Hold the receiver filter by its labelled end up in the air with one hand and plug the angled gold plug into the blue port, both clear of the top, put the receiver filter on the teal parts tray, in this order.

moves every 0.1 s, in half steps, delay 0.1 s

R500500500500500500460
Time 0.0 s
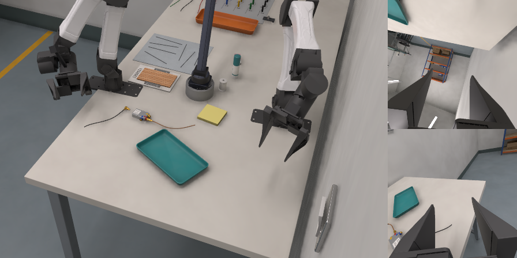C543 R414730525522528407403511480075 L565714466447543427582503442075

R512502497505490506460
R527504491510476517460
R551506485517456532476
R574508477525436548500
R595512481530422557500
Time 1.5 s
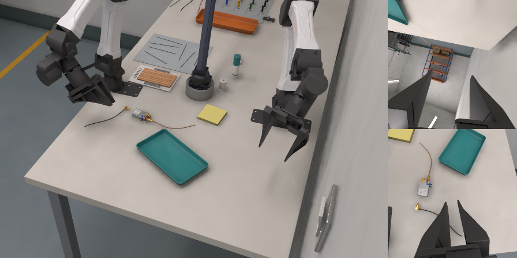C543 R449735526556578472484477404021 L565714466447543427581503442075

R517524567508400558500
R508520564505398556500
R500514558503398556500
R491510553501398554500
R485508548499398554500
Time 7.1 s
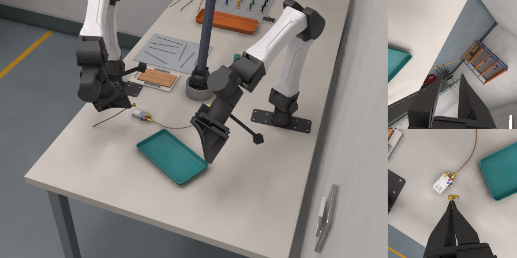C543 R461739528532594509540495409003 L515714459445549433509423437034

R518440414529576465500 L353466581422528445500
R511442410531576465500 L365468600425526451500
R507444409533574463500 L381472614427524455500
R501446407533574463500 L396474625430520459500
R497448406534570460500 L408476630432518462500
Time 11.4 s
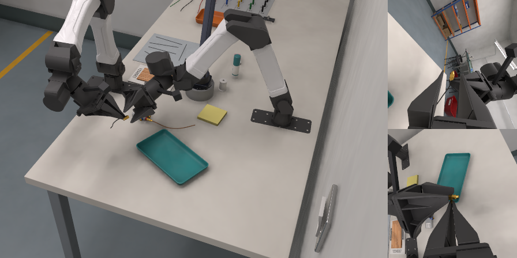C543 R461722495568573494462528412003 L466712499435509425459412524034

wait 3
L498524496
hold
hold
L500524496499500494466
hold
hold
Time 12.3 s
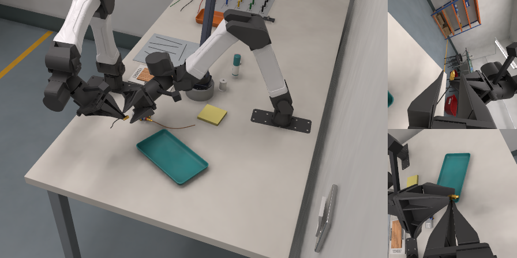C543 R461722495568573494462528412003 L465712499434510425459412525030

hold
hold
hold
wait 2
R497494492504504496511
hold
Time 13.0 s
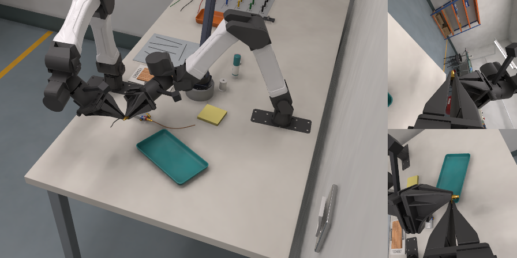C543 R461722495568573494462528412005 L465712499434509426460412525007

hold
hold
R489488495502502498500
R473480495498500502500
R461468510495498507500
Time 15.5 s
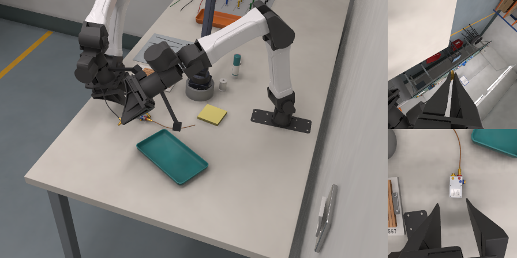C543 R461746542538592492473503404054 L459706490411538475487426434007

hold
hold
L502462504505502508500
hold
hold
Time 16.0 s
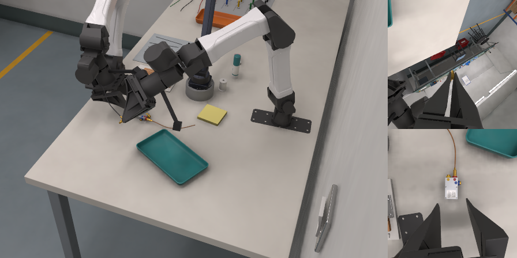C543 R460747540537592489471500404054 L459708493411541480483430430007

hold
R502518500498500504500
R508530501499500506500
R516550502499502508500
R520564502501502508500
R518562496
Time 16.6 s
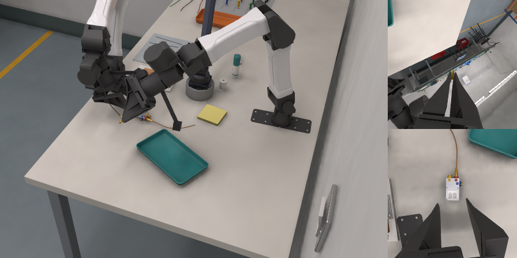C543 R462749541536593490473500404054 L459708493411541481483431430007

R511550487
R502534482
hold
hold
hold
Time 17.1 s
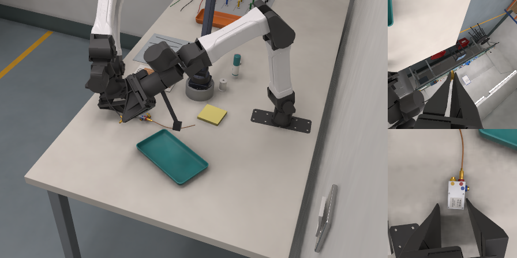C543 R465757542535593491472501404054 L459708493411541481483431430007

hold
R498510500500502504460
R498510502502502504460
R498510502502502504460
R498510502502502502490
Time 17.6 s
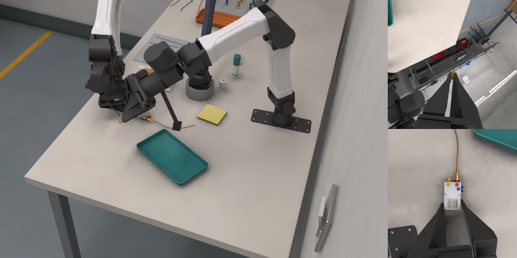C543 R464757540534593488471499404030 L459708493411541481483431430007

R498510502502502502490
R498510502502502502490
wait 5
R498468498498500500500 L499472512515504505500
R497428492494496497500 L495486529530508501500
R494388484482478496500 L495494549550514497500
R493358473467458495500 L496498567568518493500
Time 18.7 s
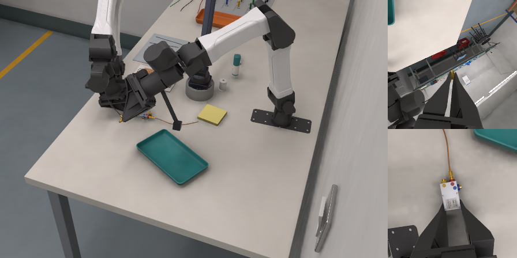C543 R464756540534593489471499404029 L459708494411542483483433428007

R488358475453436495500 L504498584581520488500
R485372489445420497500 L514500597589522483500
R478388496438408504500 L524498606592524477500
R472398497433404511500 L535494613596524473500
R465400491425402515500 L543484612596522471500
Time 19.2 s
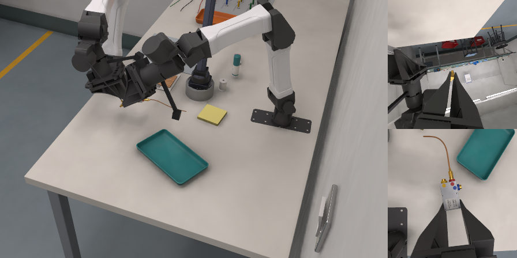C543 R459733533537589474495474404029 L459703505410544507474462411007

R459402490420402522500 L551472612595520469500
R457412490422410526500 L552470603589518467500
R461420494428420527500 L550474596581518468500
R485430491444434520500 L534498585566516471500
R509440491461450512500 L518524577550514477500
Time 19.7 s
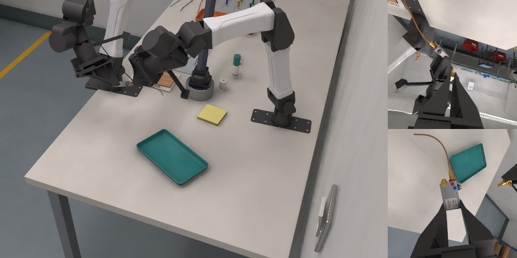C543 R450718529540581457541442430029 L465697522418544538462508408007

R521454492 L508532558
L502532542523508486500
R520478500494486497500
L496522520
hold
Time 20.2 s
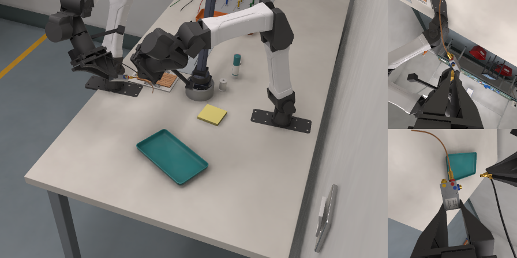C543 R450711527543577453557436449029 L468698530424542549459527413007

hold
hold
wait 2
L489514513508498497500
L481514512510490499500
R510486499 L468524517518484498500
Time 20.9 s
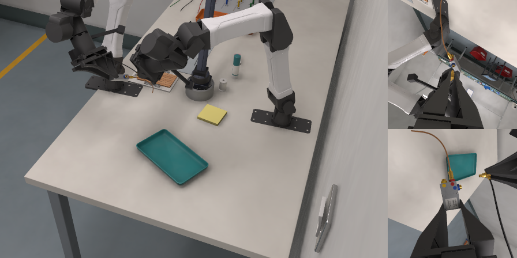C543 R451711528544577453558436449029 L468699530424542549459528413007

L456534520524478498500
L454530519522478498500
L455518514520480500500
L463512508514484501500
hold
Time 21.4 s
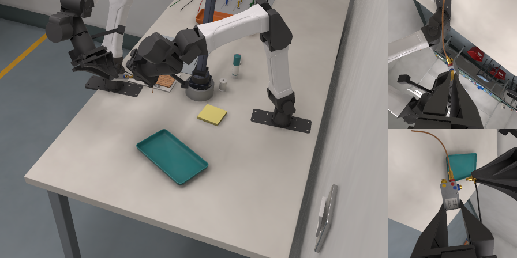C543 R451711527544577453558436449029 L463702533421539547467538414007

hold
hold
L490526501504496496500
hold
hold
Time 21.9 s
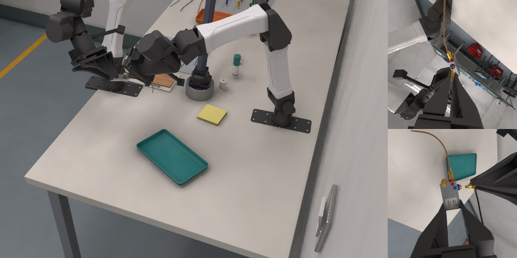C543 R451711527544577453558436449029 L461700533418536545469540414007

L494528503
hold
R510484499 L494528505
L494528505
R512482499497496494500 L493528507
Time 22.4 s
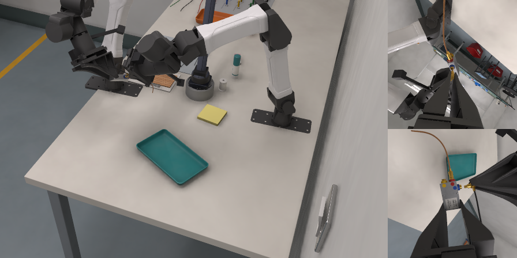C543 R451711527544577453558436449029 L461701533418536545469540414007

L493528509
hold
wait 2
L494522503
hold
hold
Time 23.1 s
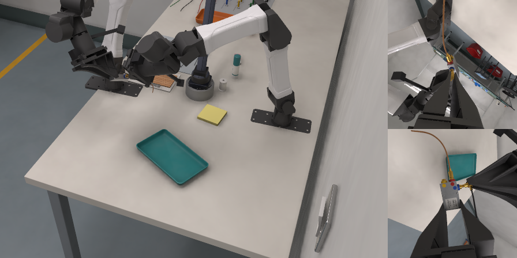C543 R451711527544577453557436449029 L460702534418536546469540414007

R516478494493496493500 L497526508503500492500
R521470488489496489500 L497528514503502492500
R526464481485496485500 L500532520505504489500
R530460477482496484500 L501534526505506487500
L500532524
R526464481484498483500 L498528522503504490500
hold
R524464482486500483500 L496526520
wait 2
R524464482486498483500 L494524521501504494500
R526466481488498483500 L494522521
hold
R528466481488496481500
hold
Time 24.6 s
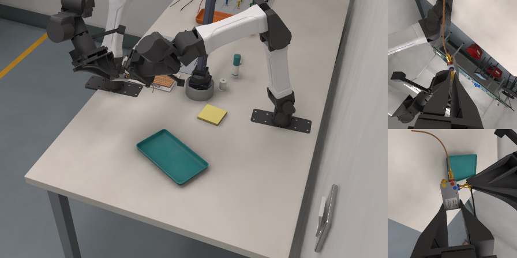C543 R451711527544577454559436450029 L461702534419536546470541414007

R528468479 L492522523502506496500
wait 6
R528468479490496481500 L492520523
hold
L490520523
L490520523
R526466479
hold
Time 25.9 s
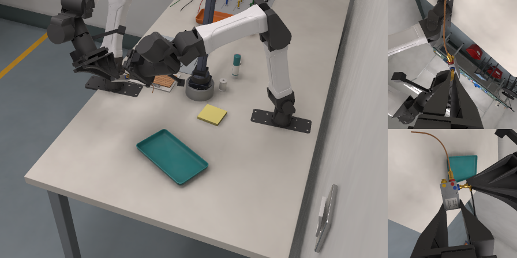C543 R452712527545577455559437450029 L461702535419536546470541414007

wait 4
R535444470481496474500 L493544535503508488500
R547424463472494465500 L499570546506510479500
R558402458465492455500 L506594558509512469500
R568378455459490448500 L515618567512514461500
R580354452452488438500 L528640578513516450500
R587336449447486433500 L536654585515518444500
R586342451449486433500 L534644579513516448500
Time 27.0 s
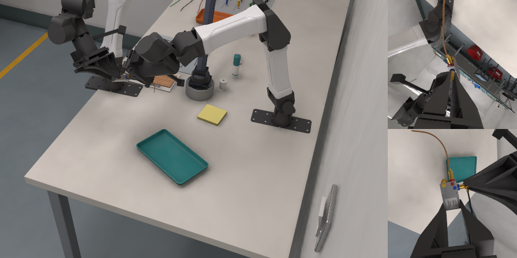C543 R453711527546577455558436450029 L460703536420536548469543415007

R582350452453488432500 L529632575511516453500
R580352454 L527628574510516457500
L525626574
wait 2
R564380458460494444500 L518602559509512465500
R551406463467498455500 L510576543506510475500
R537432472477500466500 L505550528503506486500
R522458480484502477500 L499524514499502494500
R509480491493502489500 L496496502498500504500
R496502504502502500500 L491466489495496513500
R486522519511502511500 L490436477492494523500
R475538531518500520500 L489416469491492529500
R475536529516500521500 L489426473493492527500
R478526522510498519500 L490444485496496520500
R489510511503498510500 L491466495497498512500
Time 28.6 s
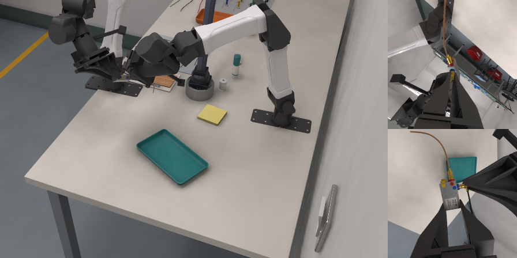C543 R452712527545577455559437450029 L461703535420537546470542414007

R500494502498500500500 L492484505499500508500
R502492500496500498500 L493488507499500506500
hold
L492488503
R500494500
L492488501499498506523
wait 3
L502490498
L529482487500500500500
L562470480502502496500
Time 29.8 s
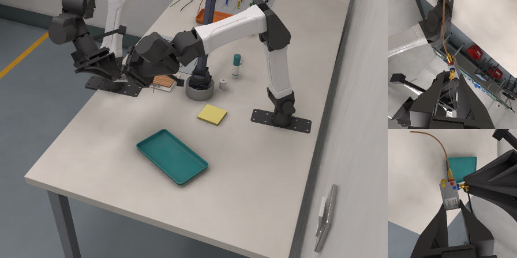C543 R452712527545577455559437450029 L461702535419537546469541414030

L604454494505506489500
R502494498498500500500 L640436512510508483500
R508498481508508497500 L663416538516508478500
R518504460520518494500 L669410562518510476500
R534514436537532488500 L657422567516510476500
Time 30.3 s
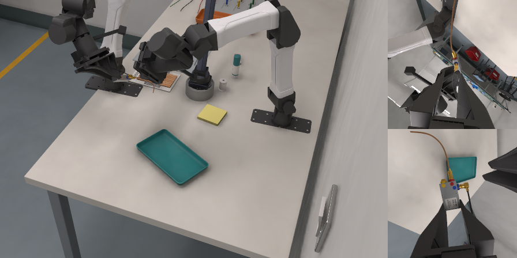C543 R453712527545577456559437450029 L472694532420538546472544414030

R546522411551546483500 L634436553508510481500
R556528396559560484500 L581446524494506497500
R564536389563572486500 L532448497481502514500
R573546386563578490500 L505456485480500520500
R580558390564584496500
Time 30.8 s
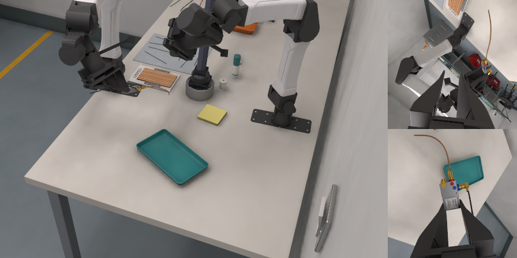C543 R462717518546584473544451425029 L492683540424542550472548417030

R586570395560586500500 L494472484
R589582405557586506500
R581596422549580509500
R566604439543570512500
R544596454529554509500
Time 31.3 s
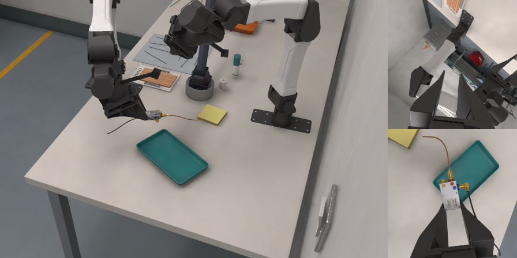C543 R478731505539592492511486402029 L492682540424542549469544415030

R523584466517540506500
R510562477
hold
hold
hold
